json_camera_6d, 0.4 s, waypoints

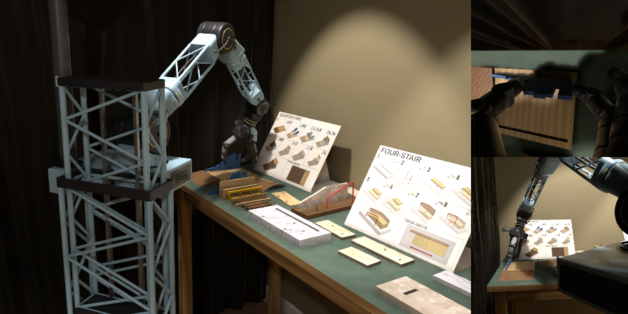R -3 3 2390, -37 86 35, 84 14 52, 76, tips 0 -55 176, 30 94 176, 0 44 178, -30 94 177. Camera 1505, 1 -97 -25
{"arm": {"position": [-0.003, 0.003, 2.390], "rotation": [-0.397, -0.489, 0.777, 0.842, 0.144, 0.520], "gripper": 0.076, "thumb": [0.000, -0.055, 0.176], "index": [0.030, 0.094, 0.176], "middle": [0.000, 0.044, 0.178], "ring": [-0.030, 0.094, 0.177]}}

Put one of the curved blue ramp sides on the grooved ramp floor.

{"arm": {"position": [-0.005, 0.007, 2.391], "rotation": [-0.410, -0.461, 0.787, 0.855, 0.107, 0.507], "gripper": 0.061, "thumb": [0.000, -0.044, 0.175], "index": [0.030, 0.095, 0.176], "middle": [0.000, 0.030, 0.175], "ring": [-0.030, 0.094, 0.176]}}
